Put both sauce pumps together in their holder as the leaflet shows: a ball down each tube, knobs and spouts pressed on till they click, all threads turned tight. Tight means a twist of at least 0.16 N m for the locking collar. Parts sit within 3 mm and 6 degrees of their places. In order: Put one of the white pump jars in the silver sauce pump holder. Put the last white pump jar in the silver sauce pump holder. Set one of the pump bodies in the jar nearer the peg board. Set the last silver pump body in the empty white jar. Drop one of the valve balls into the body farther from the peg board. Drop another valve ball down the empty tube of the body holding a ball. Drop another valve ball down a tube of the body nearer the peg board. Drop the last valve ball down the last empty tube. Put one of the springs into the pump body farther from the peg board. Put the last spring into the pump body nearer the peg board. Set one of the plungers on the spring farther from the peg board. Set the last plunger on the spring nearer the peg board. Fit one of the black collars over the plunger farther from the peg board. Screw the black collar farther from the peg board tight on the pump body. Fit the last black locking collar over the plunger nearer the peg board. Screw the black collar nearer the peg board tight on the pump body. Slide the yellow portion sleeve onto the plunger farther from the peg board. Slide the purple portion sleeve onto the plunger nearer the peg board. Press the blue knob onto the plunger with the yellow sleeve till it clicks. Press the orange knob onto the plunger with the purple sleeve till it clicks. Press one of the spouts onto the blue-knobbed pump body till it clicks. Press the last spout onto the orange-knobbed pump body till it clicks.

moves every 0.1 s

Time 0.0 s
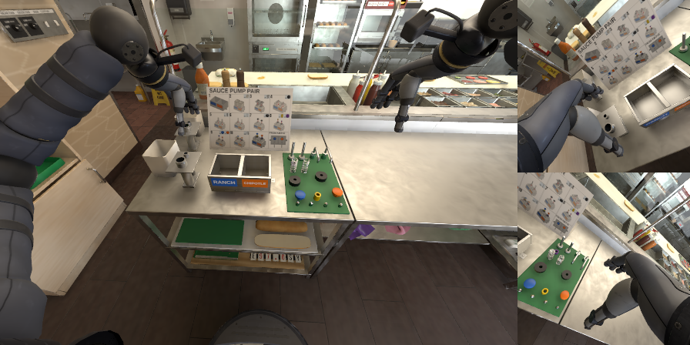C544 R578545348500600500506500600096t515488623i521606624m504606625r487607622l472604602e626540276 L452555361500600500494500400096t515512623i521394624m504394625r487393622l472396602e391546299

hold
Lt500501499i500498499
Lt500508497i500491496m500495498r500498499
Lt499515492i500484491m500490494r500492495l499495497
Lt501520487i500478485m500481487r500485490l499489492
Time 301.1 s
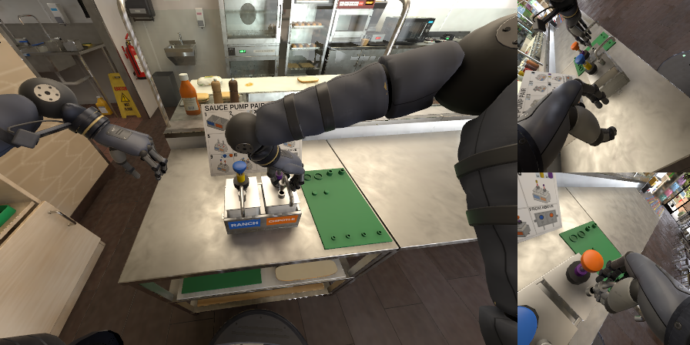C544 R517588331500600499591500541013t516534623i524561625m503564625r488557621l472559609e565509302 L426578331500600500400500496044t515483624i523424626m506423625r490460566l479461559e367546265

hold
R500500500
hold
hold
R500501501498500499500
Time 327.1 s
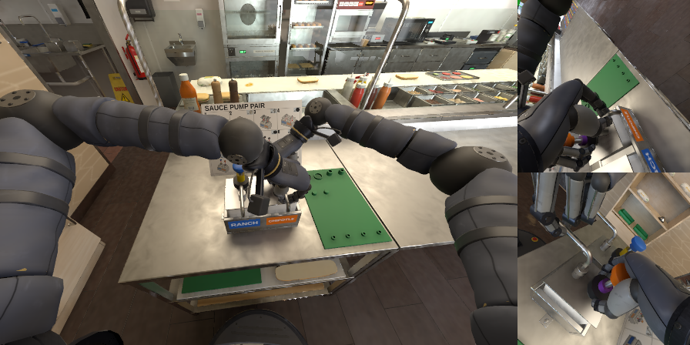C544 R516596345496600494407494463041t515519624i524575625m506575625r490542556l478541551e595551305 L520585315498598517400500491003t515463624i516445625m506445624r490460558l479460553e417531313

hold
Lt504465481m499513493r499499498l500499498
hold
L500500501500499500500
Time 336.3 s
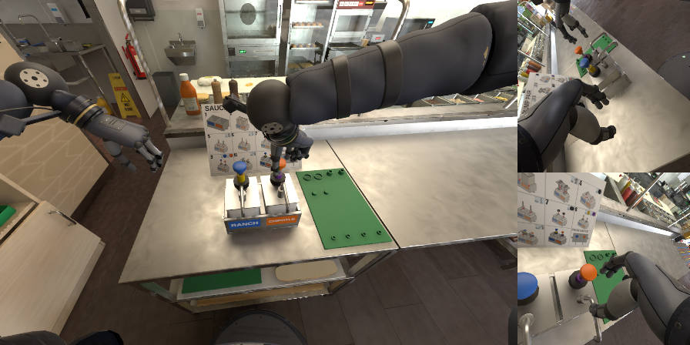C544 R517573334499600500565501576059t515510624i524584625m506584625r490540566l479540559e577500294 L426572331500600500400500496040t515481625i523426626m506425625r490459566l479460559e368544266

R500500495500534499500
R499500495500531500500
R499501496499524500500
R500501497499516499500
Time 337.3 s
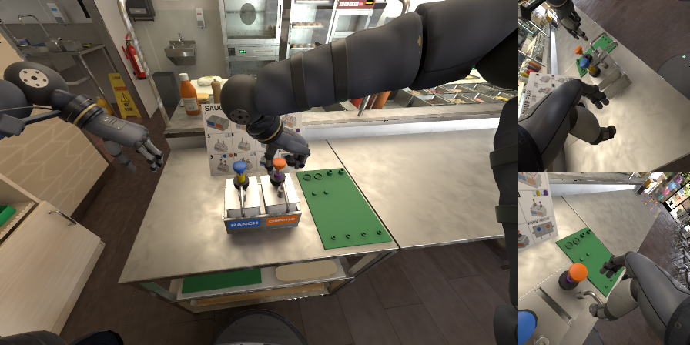C544 R517573332500600500592500539059t515510624i524584625m506584625r490540566l479540559e566500296 L426572331500600500400500496040t515481625i523426626m506425625r490459566l479460559e368544266

Rt500487501i499514501m499511501r499501525l501497515
Rt500481499i498516499m498518500r497526550l499509538
Rt500483498i497515498m498519499r497560550l493541547
Ri498509498r499560531l491562530
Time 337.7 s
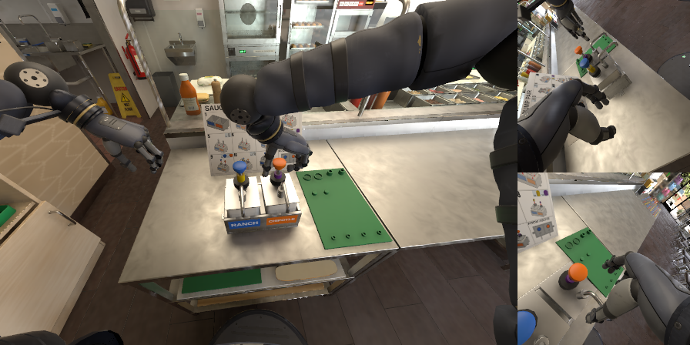C544 R517573332500600500592500540093t515492624i522601625m505600626r488561615l478547597e566500296 L426572331500600500400500496040t515481625i523426626m506425625r490459566l479460559e368544266

Rr500544506l494553508
hold
Rr500508498l501510495
Rt500512501i500492501m500491500r500492500l501490504
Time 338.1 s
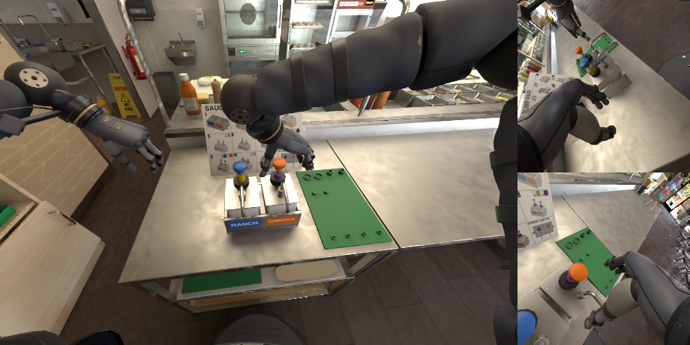C544 R517573332500600500592500540096t515488623i521606624m504606625r488605622l472599605e566500296 L426572331500600500400500496040t515481625i523426626m506425625r490459566l479460559e368544266

Rt500516501i500488501m500487500r500488500
R500501500t500515501i500487501m500488500r500488500l500488503
Rt500512500i500489500m500488500r500489500l500488501
R500503500t500513500i500489500m500488500r500488500
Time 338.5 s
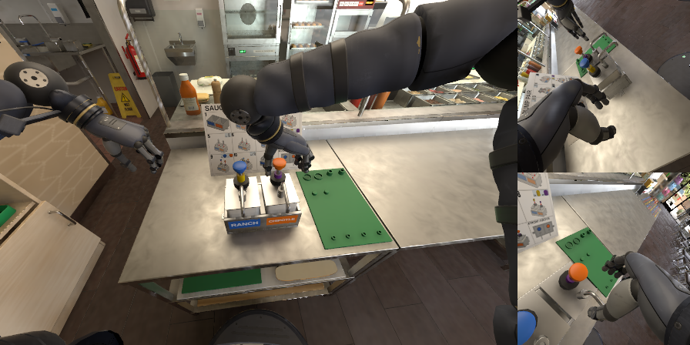C544 R517573332500600500592500540071t515505624i521591626m504592625r488592622l473584611e566500297 L426572331500600500400500496040t515481625i523426626m506425625r490459566l479460559e368544266

R500507500t500513500i500489500m500488500r500488500
R500511500t500511500i500489500m500488500r500488500l500495499
R500513500t500508500i500488500m500489500r500490500l500498499
R500514500t501506499i500496500m500498500r500495500l500499500
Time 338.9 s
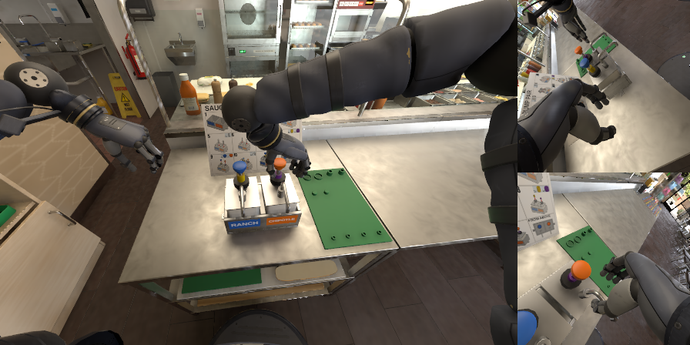C544 R517578332500600500592500540043t515519624i521577626m504577625r488577622l473576609e565502298 L426572331500600500400500496040t515481625i523426626m506425625r490459566l479460559e368544266

R500516500t501500500i500497500m500498500r500497500l500499500
R500517500t501506499i500495499m500498500r500498500
R500517500t501517497i500488498m500493499e495505504
R500517500t500502500i500498500m500499500
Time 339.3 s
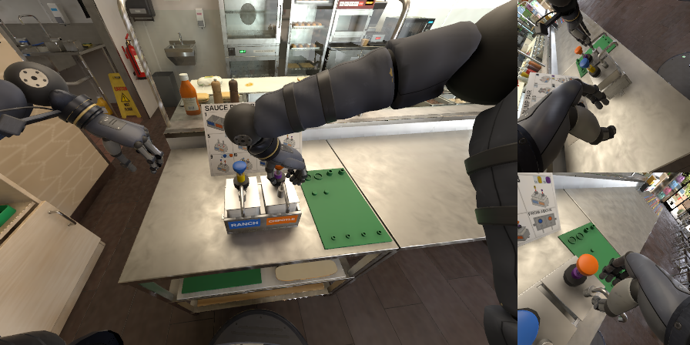C544 R517585332500600500592500540030t516526623i521570625m504573625r488573622l473575609e564505300 L426572331500600500400500496040t515481625i523426626m506425625r490459566l479460559e368544266

R501516500t499495501m500499500
R501514499
R500512499
R500511500i500501500
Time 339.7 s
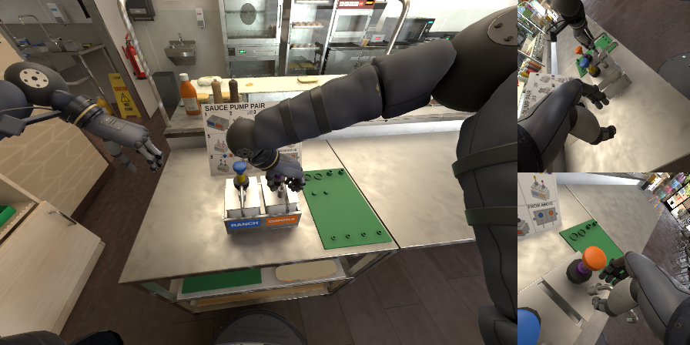C544 R517592332500600500592500540035t515522624i521571625m504572625r488573622l473575609e563509302 L426572331500600500400500496040t515481625i523426626m506425625r490459566l479460559e368544266

R500511500
R500508500
R500504500
hold
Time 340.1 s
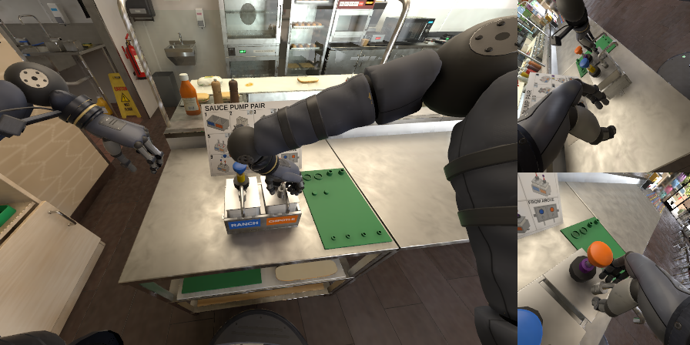C544 R517595332500600500592500540036t515521624i521572625m504572625r488573622l473575609e562510303 L426572331500600500400500496040t515481625i523426626m506425625r490459566l479460559e368544266

hold
hold
Rt500509500i500491500m500492500r500491500l500492500
Rt500512500i500488500m500489500r500488500l500489500
Rt500512500i500487500m500488500r500487500l500489500
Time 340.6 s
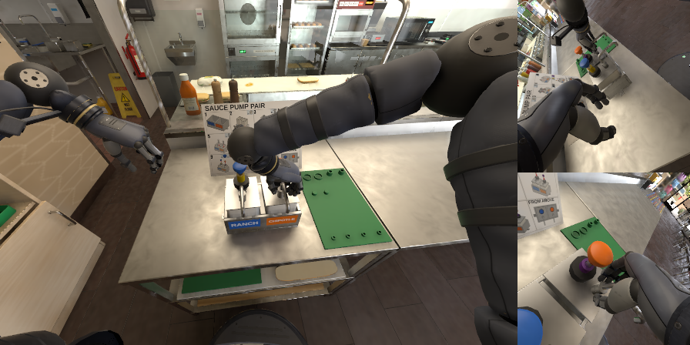C544 R517595332500600500592500540020t515530625i521564626m504565626r488564622l473567609e562510303 L426572331500600500400500496040t515481625i523426626m506425625r490459566l479460559e368544266

Rt501503499i500498499m500500499r500496500l500495500
Rt502513495i500494497m500499498
R499500499t503527488i499487494m500495497
Rt503529487i499484494m500492497
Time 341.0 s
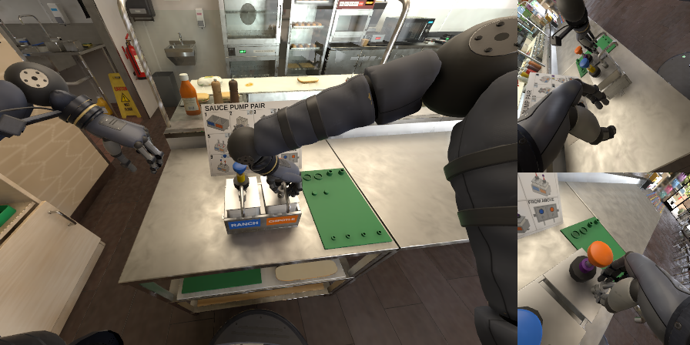C544 R517595332500600500592500540016t515534623i521564625m504566625r488562622l472564609e562510303 L426572331500600500400500496040t515481625i523426626m506425625r490459566l479460559e368544266

Rt502519492i499487495m500493497
Rt502519493i499484495m501491497r500497500l500498500
hold
hold
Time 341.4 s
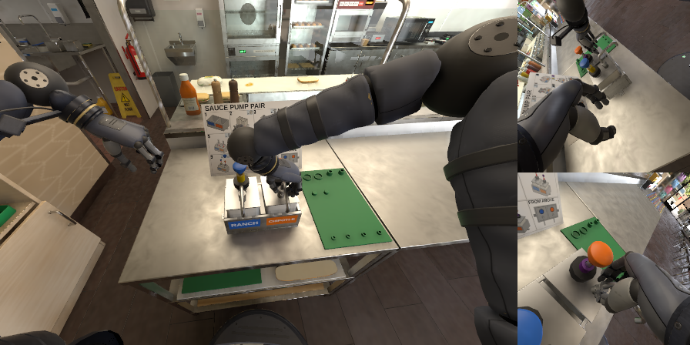C544 R517595332500600500592500540015t516534623i521564625m504565625r488559622l472562609e562510303 L426572331500600500400500496040t515481625i523426626m506425625r490459566l479460559e368544266

hold
Rt501521492
hold
hold
hold
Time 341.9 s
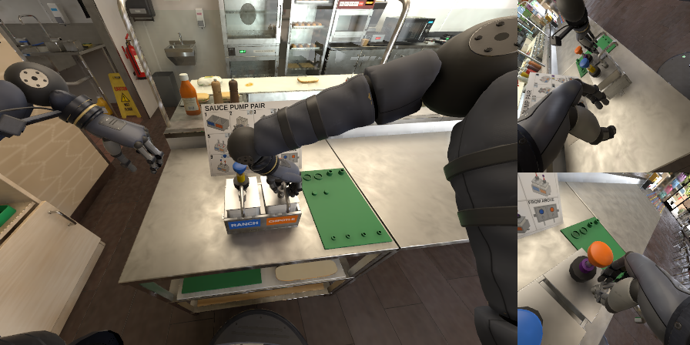C544 R517595332500600500592500540015t515534623i521563625m504565625r488559622l472562609e562510303 L426572331500600500400500496040t515481625i523426626m506425625r490459566l479460559e368544266

R500499499499498499500
R500499500499496499500
R500499500499495499500
R500500500499495499500
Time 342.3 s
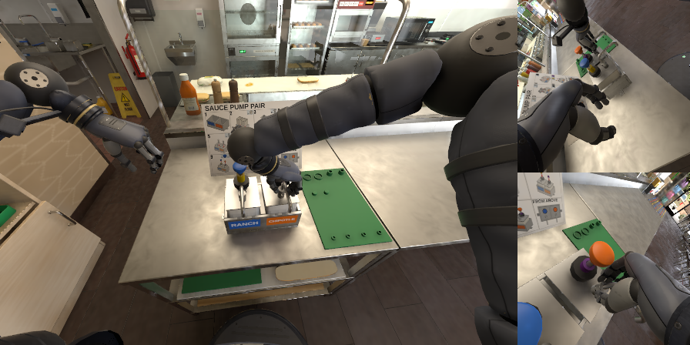C544 R517595332501600499590500544015t515534623i521563625m504565625r488559622l472562609e562510303 L426572331500600500400500496040t515481625i523426626m506425625r490459566l479460559e368544266

R500500500
hold
hold
R500502500500501500500
R500505500
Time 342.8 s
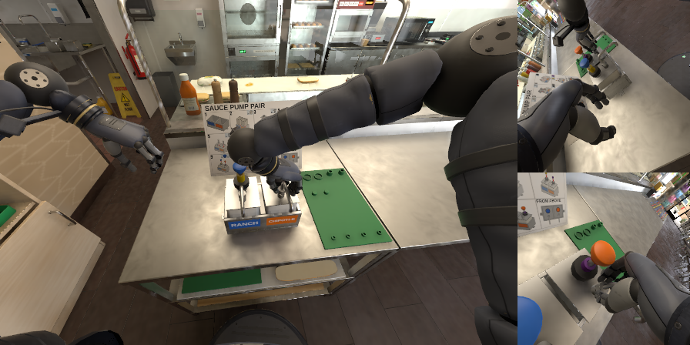C544 R517595332502600498589499546015t515534623i521563625m504565625r488559622l472562609e562511303 L426572331500600500400500496040t515481625i523426626m506425625r490459566l479460559e368544266

R500508500500501500500
R500510499t502522491i499484494m500491496
R500513499t503526489i499482493m501490496
R501516499t503529487i499480492m501489496
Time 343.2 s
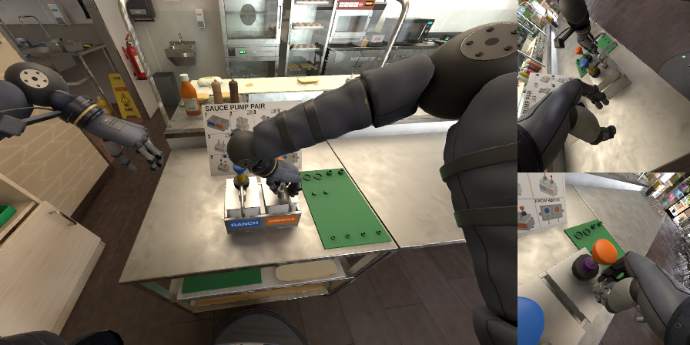C544 R517597333502600499589499545014t514534623i521563625m504565624r488559622l472562609e562512304 L426572331500600500400500496040t515481625i523426626m506425625r490459566l479460559e368544267

R501515499t505532484m501490497
R501513499
R501509500
R501503500
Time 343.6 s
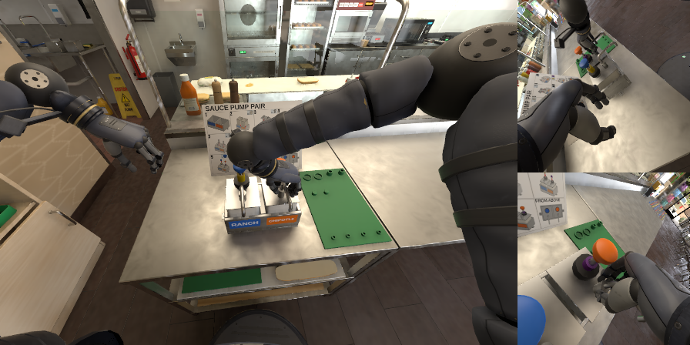C544 R517597333502600499589498545014t515535622i521563625m504566624r488559622l472562609e562512305 L426572331500600500400500496040t515481625i523426626m506425625r490459566l479460559e368544267

R501498500
R501494499e501494497
R501494499t504528487i499482494m501490497
Rt504529486i499481493m501489496
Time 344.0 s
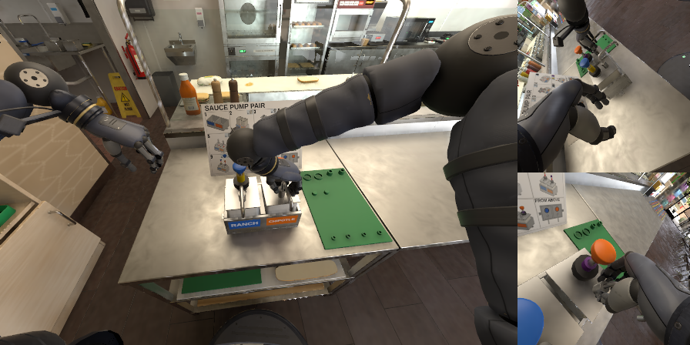C544 R517595332502600498589499545014t515535623i521563625m504566625r488559622l472562609e562510303 L426572331500600500400500496040t515481625i523426626m506425625r490459566l479460559e368544266

Rt505531485i499480492
Rt505533484i498478492m501486496r500498500l500498500
hold
hold
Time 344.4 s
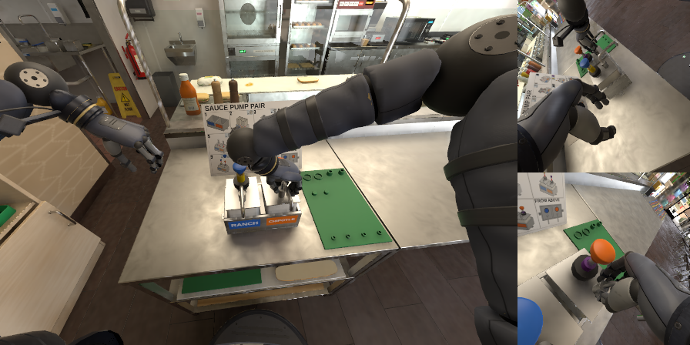C544 R517595332502600498589499545014t515535623i522563626m504566626r488558622l472560609e562510303 L426572331500600500400500496040t515481625i523426626m506425625r490459566l479460559e368544266

R501500500500501500500t504532484l500499500
R501503500500502500500t503525489i498483494m500489496
R501503500t503522491i499485494m500490496
Rt504523490
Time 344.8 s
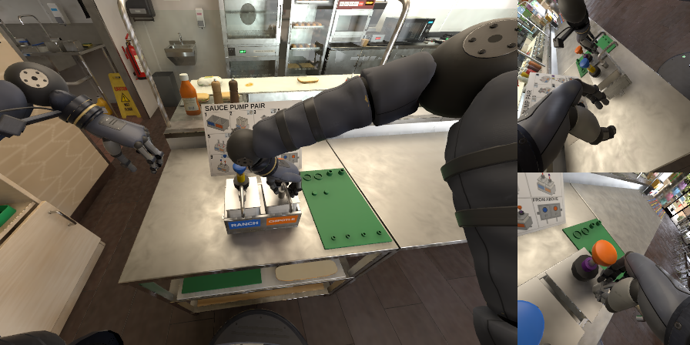C544 R517596332502600498590499544014t514535623i521562626m503565626r488557622l472559609e561511303 L426572331500600500400500496040t515481625i523426626m506425625r490459566l479460559e368544266

Rt504527489i499483494m501489496
Rt504524490i498486495m501491496
Rt503522492i498487496m501492497
Rt501510497i499494498m500496499
Rt500499500i501500500m500500501
R500499500t500499500i501501500m500502500r500502500l500502500
Rt500498500i501503500m500503500r500504500l500504500
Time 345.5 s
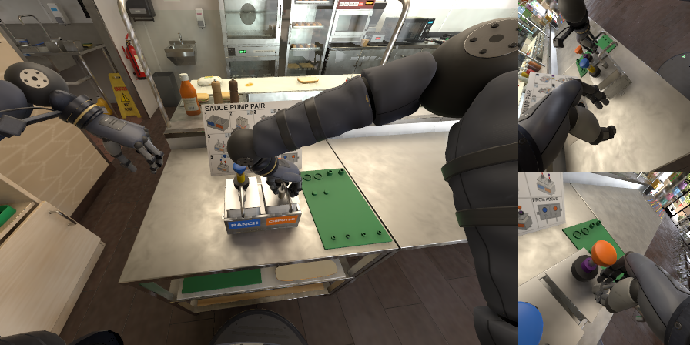C544 R517596332502600498590499544018t514532624i522563626m503566626r488557622l472559609e562511303 L426572331500600500400500496040t515481625i523426626m506425625r490459566l479460559e368544266

Rt500497499i500504499m500504499r500505500l500505500
Rt501493500i499506500m500505500r500512500l500511500
Ri499504500m500502500r500510500
R501499500m501500500
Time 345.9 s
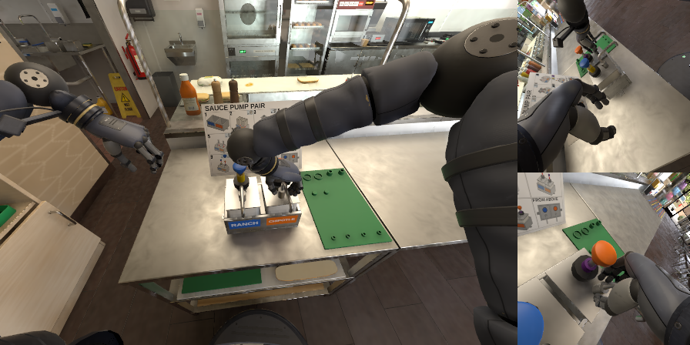C544 R517596332502600498590499544028t515526624i522569626m503571626r488568622l472570610e562511303 L426572331500600500400500496040t515481625i523426626m506425625r490459566l479460559e368544266

R501494500
R500486499
R500473499m500499500
R501462499500498500500i499500500
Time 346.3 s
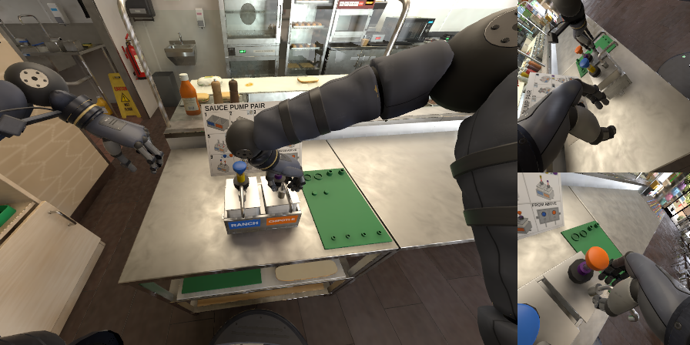C544 R517589332502600498590499544030t515525624i522569625m504570625r488570622l472572609e563508301 L426572331500600500400500496040t515481625i523426626m506425625r490459566l479460559e368544266

R508463496500489500500
R516472491500477501500e535480480
R521482488500470501500e544486479
R523490488500468500500e549495480
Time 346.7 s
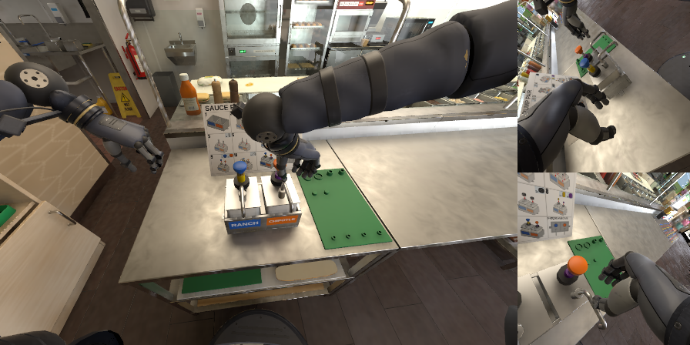C544 R523576329501600499573500568030t515525624i521569625m504569625r488570622l472572609e577500294 L426572331500600500400500496040t515481625i523426626m506425625r490459566l479460559e368544266

R523493488500467500500e553501478
R522494488499467501500e555506475
R522493488499467501500
R523493487500467500500
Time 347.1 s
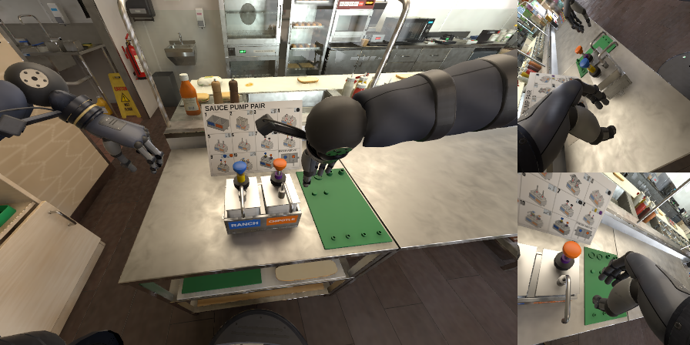C544 R533573324501600499530501595030t515525624i521569625m504569625r488570622l472572609e601503282 L426572331500600500400500496040t515481625i523426626m506425625r490459566l479460559e368544266

R523493487500467500500
R523494488500467501500
R522494488500467501500e546533458
R522494488500467500500e538533459
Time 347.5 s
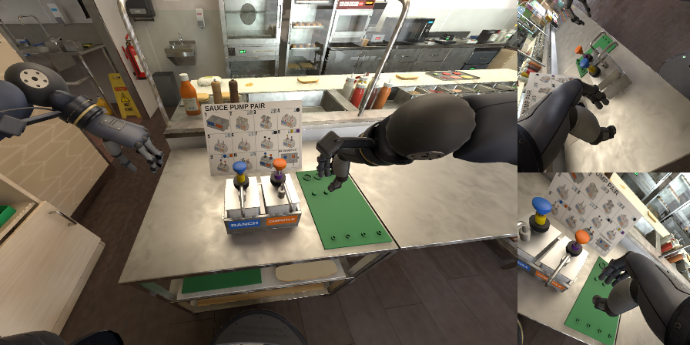C544 R543570318501600500480500598030t515525624i521569625m504569625r488570622l472572609e624515266 L426572331500600500400500496040t515481625i523426626m506425625r490459566l479460559e368544266

R521493489500469500500e531533463
R520494490500471500500e522530469
R516495492500476500500e514522478
R511497494499483500500
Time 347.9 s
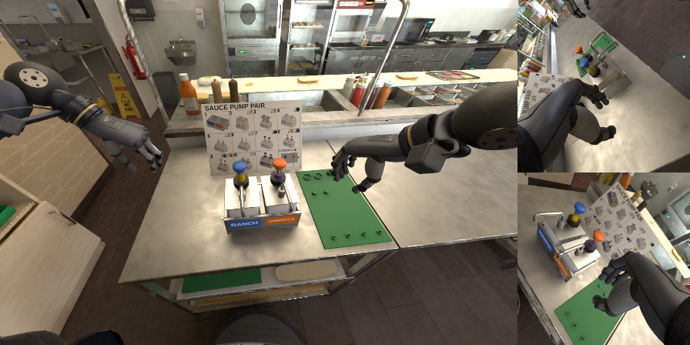C544 R551568314500600501441500581030t515525624i521569625m504569625r488570622l472572609e634528252 L426572331500600500400500496040t515481625i523426626m506425625r490459566l479460559e368544266

R506498497499490500500
R502500499500496500500
hold
R500500500
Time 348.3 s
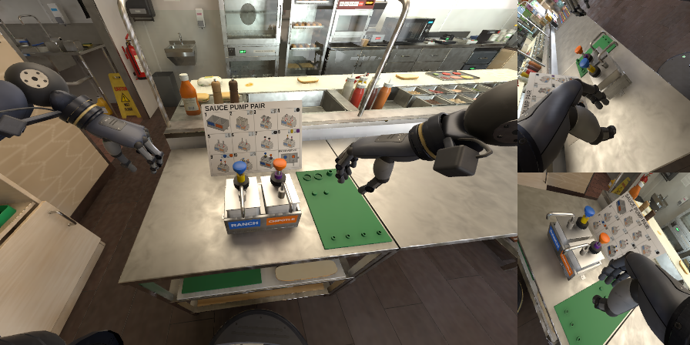C544 R553567313500600500434500575030t515525624i521569625m504569625r488570622l472572609e635530250 L426572331500600500400500496040t515481625i523426626m506425625r490459566l479460559e368544266

hold
hold
hold
hold
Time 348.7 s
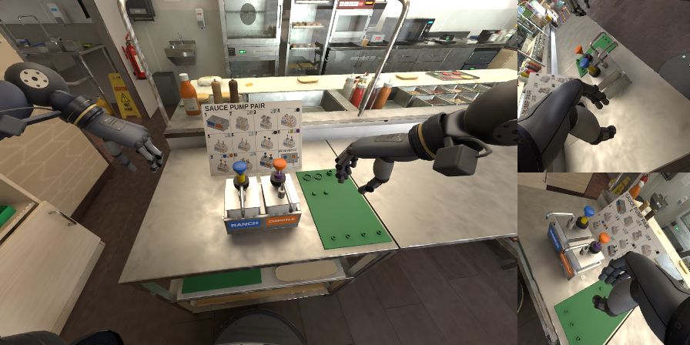C544 R553567313500600500434500575030t515525624i521569625m504569625r488570622l472572609e635530250 L426572331500600500400500496040t515481625i523426626m506425625r490459566l479460559e368544266

hold
hold
hold
hold
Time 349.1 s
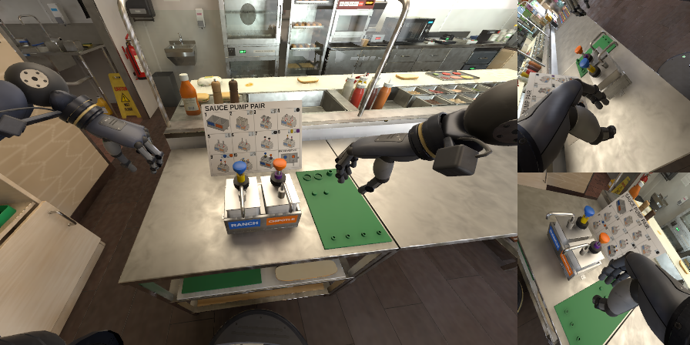C544 R553567313500600500434500575030t515525624i521569625m504569625r488570622l472572609e635530250 L426572331500600500400500496040t515481625i523426626m506425625r490459566l479460559e368544266

done
